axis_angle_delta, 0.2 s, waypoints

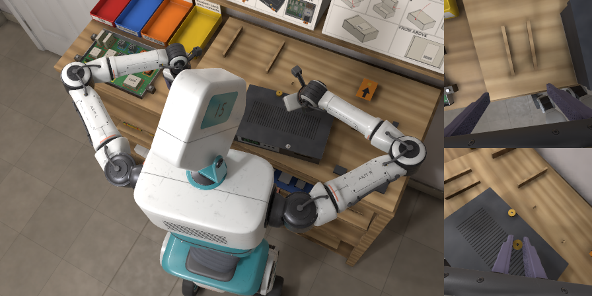R 503 -145 128, 39 25 -89, 55 -83 1, 21. L 444 224 106, 0 0 -100, -26 -97 0, 128. Base. Camera -311 -257 1448, 40 21 -89, 28 -95 -10

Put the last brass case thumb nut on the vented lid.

right position: -3.3 -0.1 -0.3; rotation: 0.01 0.02 1.00 9.0; gripper: 1.6
left position: 0.0 0.0 0.0; rotation: 0.91 -0.41 0.07 0.1; gripper: 12.8
base: 0.0 0.0 0.0
